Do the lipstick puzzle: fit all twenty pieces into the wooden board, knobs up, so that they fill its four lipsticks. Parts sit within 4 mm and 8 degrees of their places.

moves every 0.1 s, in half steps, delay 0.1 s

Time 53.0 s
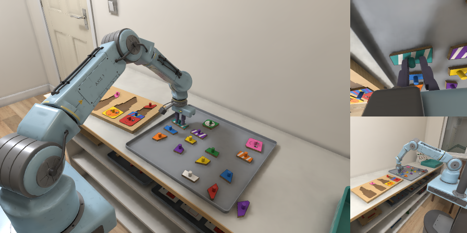C533 R514654472500600500578499437021e465556427

R500500500
hold
hold
hold
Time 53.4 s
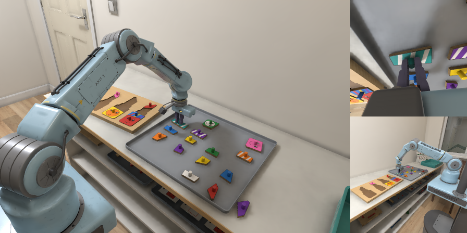C533 R514654472500600500578499437011e465556427

hold
hold
R500476500
R497452501
R483440506
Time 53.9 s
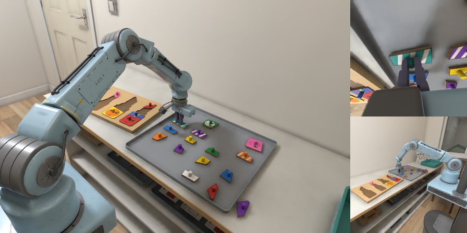C533 R514652472500600500578499437011e465555427

R462442515500498500500
R429454525498496499500
R401472536498496499500
R388488541499496497500
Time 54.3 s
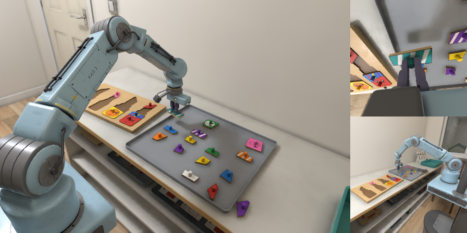C533 R505640475501600500579499438011e457546425

R387496541499496497500e418496516
R387500541498496499500
R387502541498496499500
R387500541499496497500
